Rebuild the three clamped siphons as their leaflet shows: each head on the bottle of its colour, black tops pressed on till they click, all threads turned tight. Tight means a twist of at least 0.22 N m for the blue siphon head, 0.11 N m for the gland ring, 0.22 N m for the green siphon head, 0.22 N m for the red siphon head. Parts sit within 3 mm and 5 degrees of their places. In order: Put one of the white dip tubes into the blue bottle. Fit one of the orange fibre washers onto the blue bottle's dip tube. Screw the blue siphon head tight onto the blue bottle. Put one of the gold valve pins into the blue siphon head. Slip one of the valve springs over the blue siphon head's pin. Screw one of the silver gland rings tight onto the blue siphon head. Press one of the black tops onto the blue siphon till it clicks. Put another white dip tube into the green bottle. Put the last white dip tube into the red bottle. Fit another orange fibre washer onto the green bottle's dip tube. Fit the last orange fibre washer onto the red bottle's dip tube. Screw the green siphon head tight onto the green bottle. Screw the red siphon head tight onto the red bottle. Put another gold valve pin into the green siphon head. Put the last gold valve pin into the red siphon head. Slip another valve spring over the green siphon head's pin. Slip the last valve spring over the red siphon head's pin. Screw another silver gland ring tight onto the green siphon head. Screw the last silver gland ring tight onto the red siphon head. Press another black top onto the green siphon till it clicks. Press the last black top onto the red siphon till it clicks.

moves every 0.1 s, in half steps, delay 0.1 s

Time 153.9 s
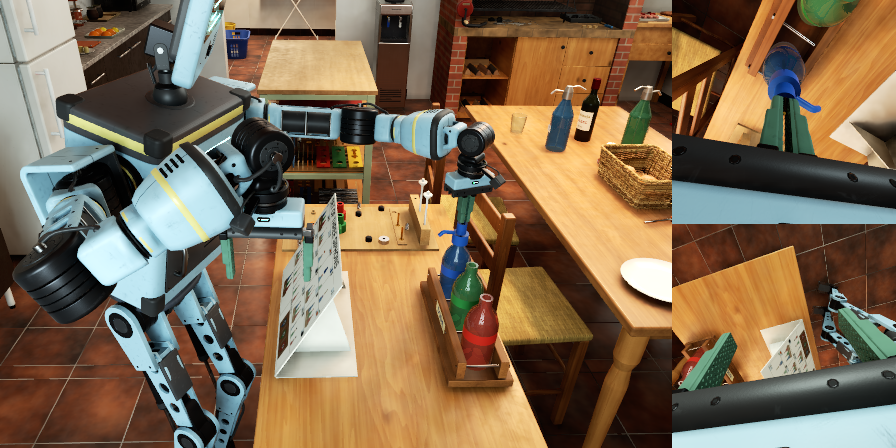C530 R475627427500600500400500502110e413606396 L582671553499600500407499463005e514622589

hold
L500502500500500500511
hold
hold
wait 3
L498480502
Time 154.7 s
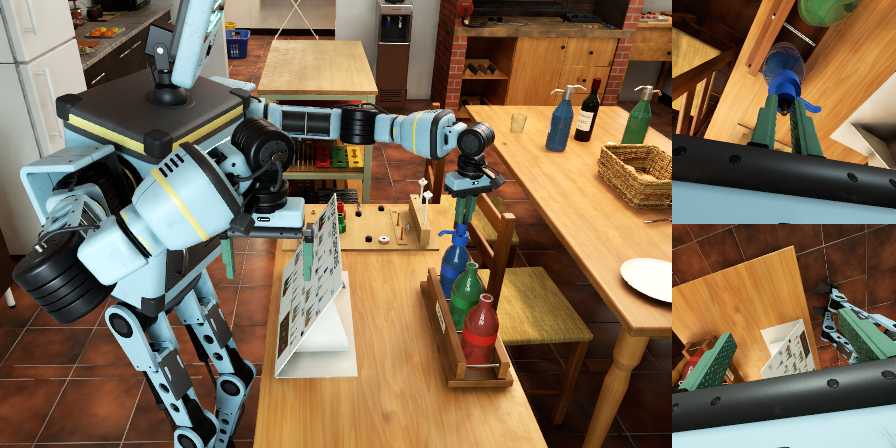C530 R475626427500600500400500502110e413606396 L582671554499600500407499463016e514622589

L495462508
L483470535500494500500
L469494562500486500510
L459510585500478500500
L454516595500472500500
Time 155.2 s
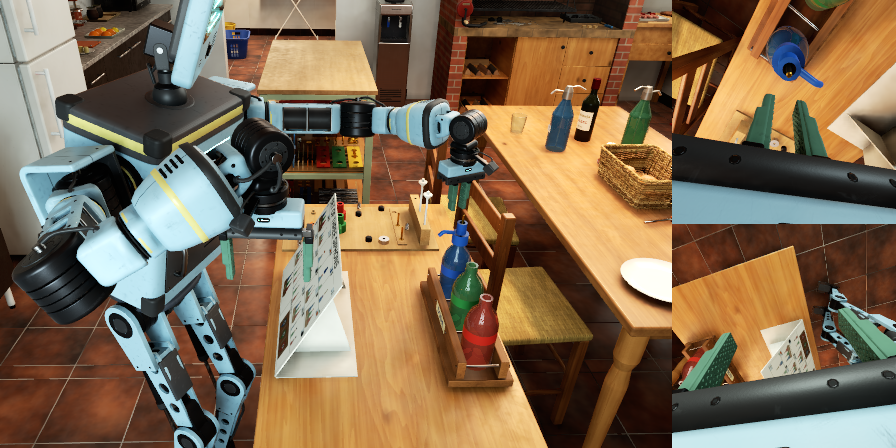C530 R475627427500600500400500502110e413606396 L577666562500600500410500457026e514621601

L450520598500468502500
L450522596500468502500e459512607
L450526598500468502500e452508602
L452528598498468502500e448508594
L452528596498470502500
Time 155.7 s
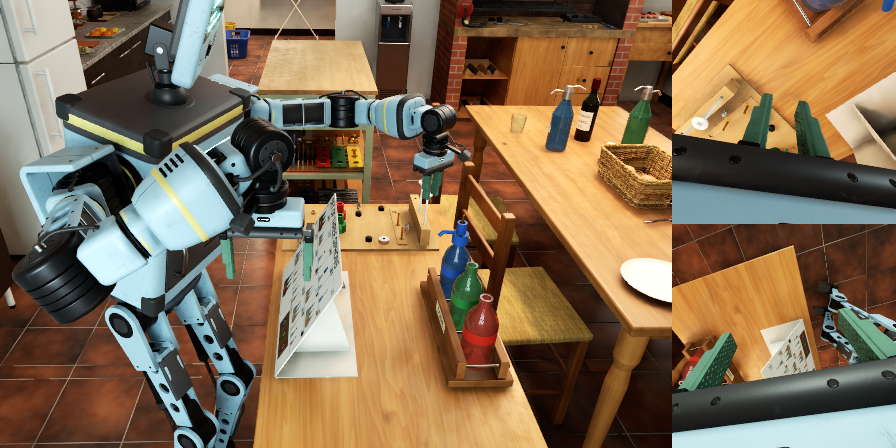C530 R475626427500600500400500502110e413605396 L564671589500600500426500432026e504626631

L452528592500470502500
L452530594500470502500
L454532593500470502500
L454534595500468500500
L454534595500468500500
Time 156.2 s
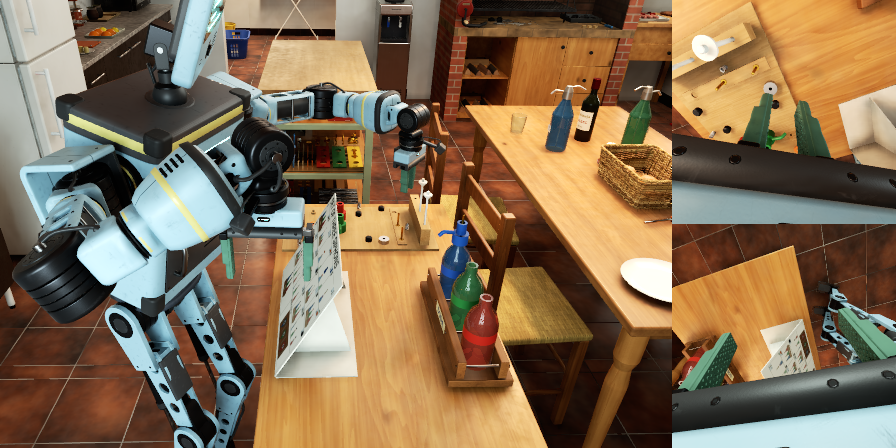C530 R475627427500600500400500502110e413606396 L551679615499600500449500414026e487627652

L452534592500470502500
L455536591500470502500
L455538591500470500500
L455540591500468500500
L455542591500468500500
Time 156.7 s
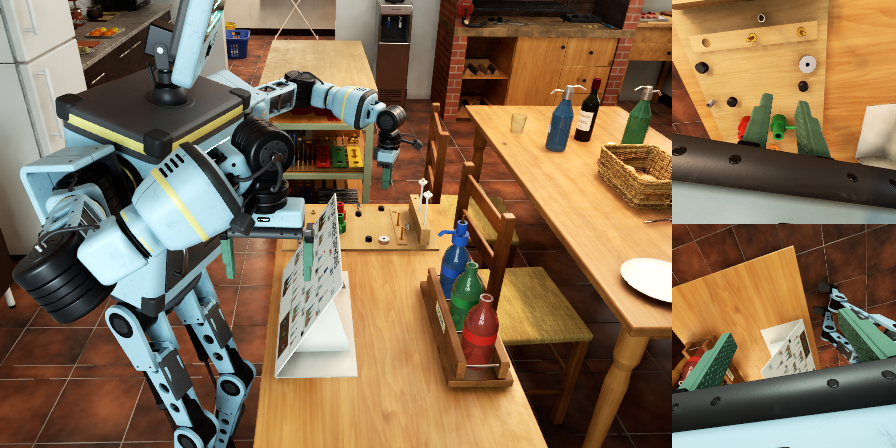C530 R475627427500600500400500502110e413606396 L538689640500600500476500403026e469621666

L457546589500470502500
L457548589500470502500
L459550585500470500500
L459556583500468500500e475492508
L461562579500470500500e486502505
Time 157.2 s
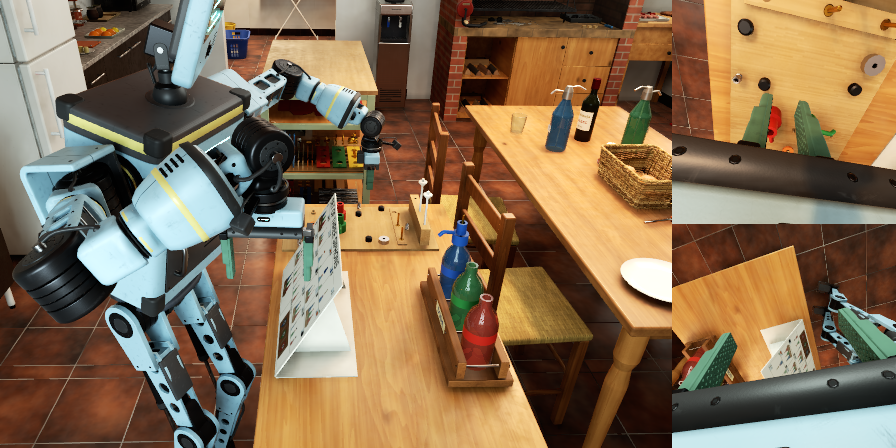C530 R475627427500600500400500502110e413606396 L526702664499600500505500400026e458615671

L466568570500470500500e494506502
R500500500 L471572558500472500500
L481562537500482500500
L489546517
L498524506
